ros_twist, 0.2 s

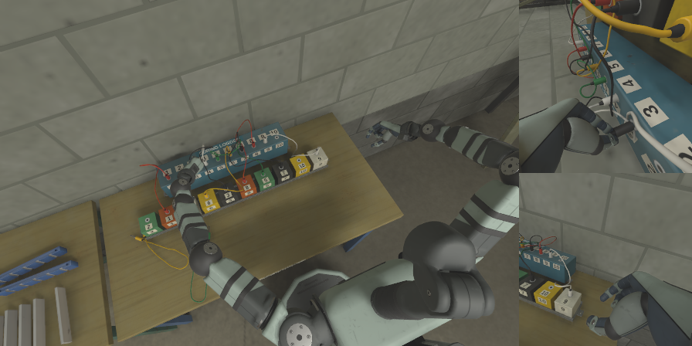R 504 -306 1070, 7 57 -82, 99 -13 -1, 16, tips 12 19 104, 13 59 105, 5 36 62, -8 34 56. L 764 336 953, 75 25 -62, -33 94 -2, 0, tips 11 -33 105, 14 -43 105, 5 -36 60, -9 -34 52. Base. Camera 124 234 1915, 45 -13 -89, -39 -92 -6

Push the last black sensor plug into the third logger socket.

right_twist: {linear: {x: 0.000, y: -0.001, z: 0.000}, angular: {x: 0.00, y: 0.00, z: 0.00}}
right_gripper: {position: 0.016}
right_thumb: {thumb_x: 0.000, thumb_y: 0.000, thumb_z: 0.000}
right_index: {index_x: 0.000, index_y: 0.000, index_z: 0.000}
right_middle: {middle_x: 0.000, middle_y: 0.000, middle_z: 0.000}
right_ring: {ring_x: 0.000, ring_y: 0.000, ring_z: 0.000}
left_twist: {linear: {x: -0.009, y: 0.000, z: -0.063}, angular: {x: 0.00, y: 0.00, z: 0.00}}
left_gripper: {position: 0.001}
left_thumb: {thumb_x: 0.002, thumb_y: -0.017, thumb_z: -0.011}
left_index: {index_x: 0.005, index_y: 0.021, index_z: -0.010}
left_middle: {middle_x: 0.000, middle_y: 0.000, middle_z: -0.010}
left_ring: {ring_x: 0.000, ring_y: 0.000, ring_z: -0.005}
cmd_vel: {linear: {x: 0.000, y: 0.000}, angular: {z: 0.00}}
